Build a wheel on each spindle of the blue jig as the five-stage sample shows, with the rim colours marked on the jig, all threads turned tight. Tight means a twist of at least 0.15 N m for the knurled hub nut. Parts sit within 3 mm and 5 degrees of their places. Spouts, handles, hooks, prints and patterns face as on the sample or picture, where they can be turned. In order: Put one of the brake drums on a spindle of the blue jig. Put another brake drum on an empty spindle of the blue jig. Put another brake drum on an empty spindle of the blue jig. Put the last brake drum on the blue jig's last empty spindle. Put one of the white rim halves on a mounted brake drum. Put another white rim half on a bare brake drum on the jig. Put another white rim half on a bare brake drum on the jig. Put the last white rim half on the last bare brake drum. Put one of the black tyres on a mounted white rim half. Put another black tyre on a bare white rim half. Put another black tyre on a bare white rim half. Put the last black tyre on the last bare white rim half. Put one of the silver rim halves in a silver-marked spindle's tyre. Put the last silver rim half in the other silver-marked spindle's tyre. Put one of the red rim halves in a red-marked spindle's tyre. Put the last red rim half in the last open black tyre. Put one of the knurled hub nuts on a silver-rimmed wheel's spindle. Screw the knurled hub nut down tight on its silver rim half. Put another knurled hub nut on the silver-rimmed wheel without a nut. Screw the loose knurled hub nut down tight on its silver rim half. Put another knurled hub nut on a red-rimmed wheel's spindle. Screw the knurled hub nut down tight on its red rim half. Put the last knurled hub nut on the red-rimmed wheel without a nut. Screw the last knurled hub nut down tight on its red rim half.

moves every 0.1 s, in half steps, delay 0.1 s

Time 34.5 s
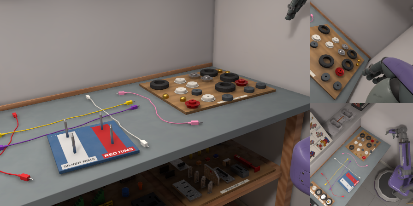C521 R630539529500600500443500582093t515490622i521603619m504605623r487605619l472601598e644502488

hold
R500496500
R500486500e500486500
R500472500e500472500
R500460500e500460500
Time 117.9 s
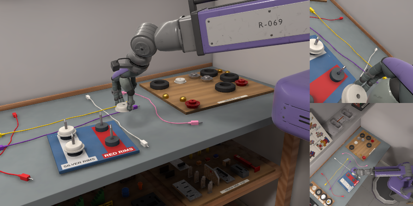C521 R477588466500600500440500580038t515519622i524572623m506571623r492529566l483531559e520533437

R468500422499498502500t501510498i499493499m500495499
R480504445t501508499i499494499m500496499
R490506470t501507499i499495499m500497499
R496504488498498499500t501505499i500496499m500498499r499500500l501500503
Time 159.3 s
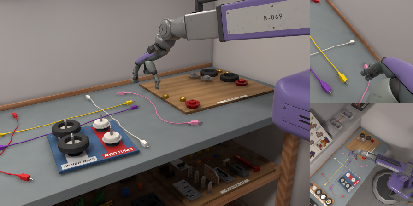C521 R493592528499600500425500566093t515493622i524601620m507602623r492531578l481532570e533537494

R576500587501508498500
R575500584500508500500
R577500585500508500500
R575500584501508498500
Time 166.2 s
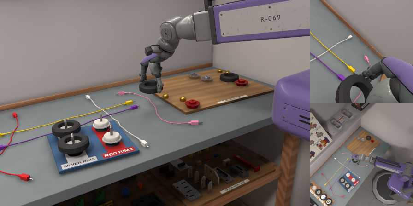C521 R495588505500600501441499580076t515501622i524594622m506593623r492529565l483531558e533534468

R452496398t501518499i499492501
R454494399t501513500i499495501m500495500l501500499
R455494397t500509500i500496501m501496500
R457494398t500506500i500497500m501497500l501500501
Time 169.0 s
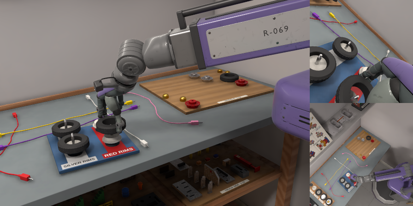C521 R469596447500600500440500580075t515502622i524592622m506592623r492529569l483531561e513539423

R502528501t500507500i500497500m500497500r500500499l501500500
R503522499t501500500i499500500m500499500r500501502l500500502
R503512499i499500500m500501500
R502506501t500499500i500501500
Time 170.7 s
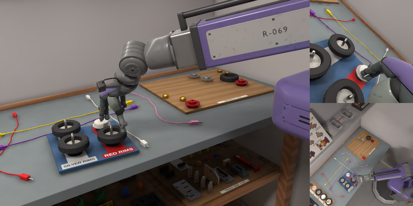C521 R471595452500600500441500581093t515493622i524601620m506601623r491531578l482533569e514539426

R547490599500512500500l500500501
R550498601502512501500
R553500598502514501500
R554500599503514499500
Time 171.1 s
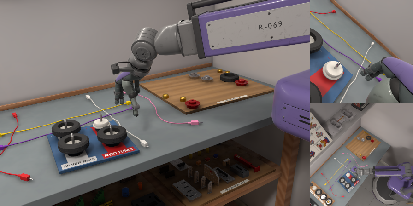C521 R480591472500600499448500586093t515493622i524601620m506602623r491531578l482532570e521536441

R555500597501514498500
R558500597500512500500
R559500595502512501500
R560500593503514499500
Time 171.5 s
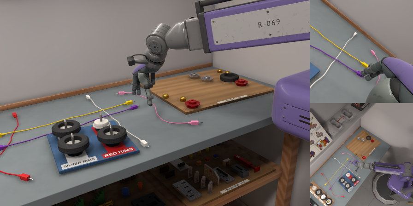C521 R492592492500600499457501590093t515493622i524601620m506602623r491531578l482532570e528536456

R563502593503514499500
R566500592501512498500
R567500590500512500500
R566500587502512501500
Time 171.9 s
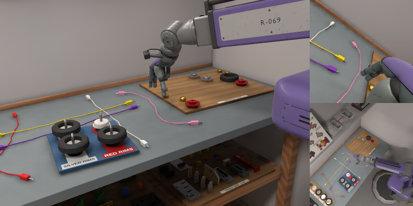C521 R504592512500600499465500594093t515493622i524601620m506602623r491531578l482532570e536537471

R569502587503512499500
R572502586501514498500
R573500584501514498500
R574500583503512499500
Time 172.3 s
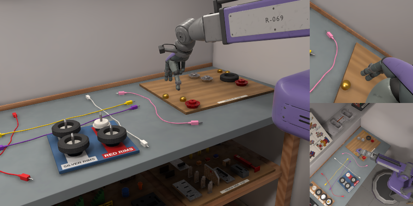C521 R519593530500600499473501596093t515493622i524601620m506602623r491531578l482532570e545537485

R575500581503512499500
R577500580500512500500
R578500579500512500500
R581500578501512498500
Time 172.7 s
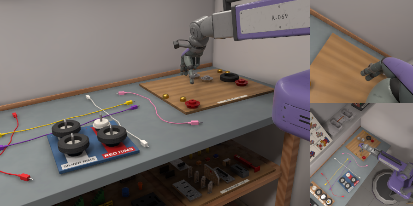C521 R534593547499600499482500598093t515493622i524601620m506602623r491531578l482532570e555538499

R582500574501512498500
R583502572501512498500
R584502570503512499500
R585500571502512501500
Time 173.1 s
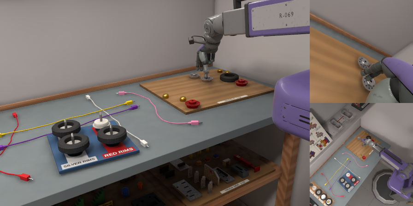C521 R551593563500600499490501600093t515493622i524601620m506602623r491531578l482532570e567538513

R585500568500512500500
R587504565501512498500
R584510561501512498500
R580518556501510498500
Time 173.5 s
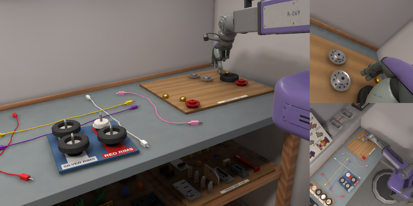C521 R569594578499600499499501600093t515493622i524601620m506602623r491531578l482532570e579539526

R563522543501508498500
R539526524
R520522510502504501500
hold
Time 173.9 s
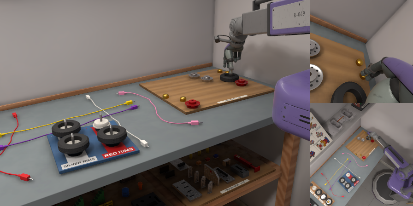C521 R582599587500600499505501600093t515493622i524601620m506602623r491531578l482532570e589543535

hold
R501498498501500498500
hold
hold
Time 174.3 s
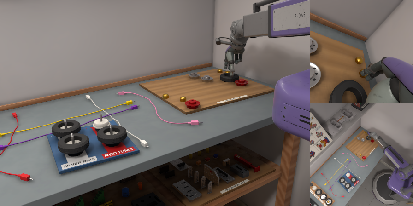C521 R583600587500600500506500600093t515493622i524601620m506602623r491531578l482532570e589545535

R499506497
R499514497
R499522497
R499526497t500501500i500501500m500499500
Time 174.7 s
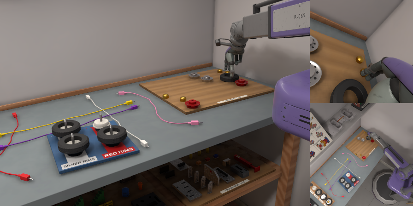C521 R583602587500600500506500600093t515493622i524601620m506602623r491531578l482532570e589546535

R501522498t500504500i500498501m500496500
R500514500t500508500i500494502m500492500
R501506498t500504500i500491503m500496500
Rt500504500i500496501m500496500
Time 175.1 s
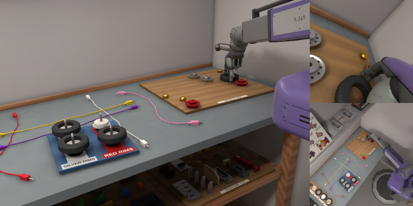C521 R583607587500600500506500600086t515497622i524599621m506597623r491531578l482532570e589550535

Rm500501500
Rt500513500i500495501m500494500r500500498l501500499
Rt501529498i499486502m500485499r500499496l501500497
Rt503542493i498478502m500478498r500499496l502499496
Rt502535495i498482501m500482498r500499496l502499496
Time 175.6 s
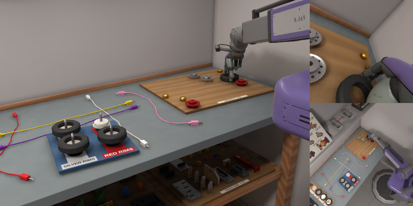C521 R583607587500600500506500600075t515503622i524594622m506593623r491531577l482532569e589551535

Rt502531496i499484501m500484498r500499496l502499496
Rt501525498i499488502m500488499r500499496l501499496
R499498497t501519499i499491502m500491500r500499496l501499496
Rt501514500i499493501m500494500r500499496l501500496
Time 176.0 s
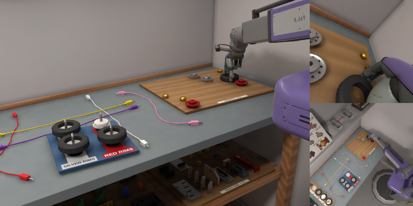C521 R583607587500600500506500600074t515503622i524592622m506592623r492530572l484530563e589551535

Rt501510500i499495501m500495500r500499496
Rt501508500i499497501m500497500r500499496l500501498
Rt500506500m500498500r500500496l500501500
R501488498t500506500i500498500m500499500r500501498l500501502
R499470497t500507500m500498500l500500503
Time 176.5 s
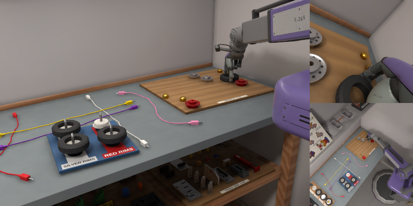C521 R583607587500600500506500600076t515501622i524593622m506592623r492528567l484531558e589551535

R488450488500496500500t500510500i500496501m500496500
R474432474500492500500t500512500i499494501m500495500r500500497l501500500
R453434455500490500500t500513500m500494500r500500496l501500499
R435450437500486500500l500500498
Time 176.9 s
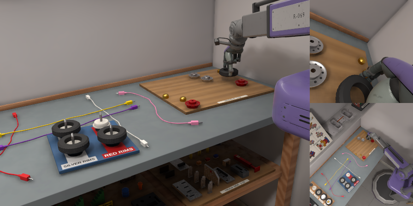C521 R580598584500600500503500600076t515502622i524593622m506593623r492529568l483531560e587543532

R426472426500482500500r500500496
R422486424499482502500t501513500i500494501
R421494426499482502500
R419496425499482502500l501500500
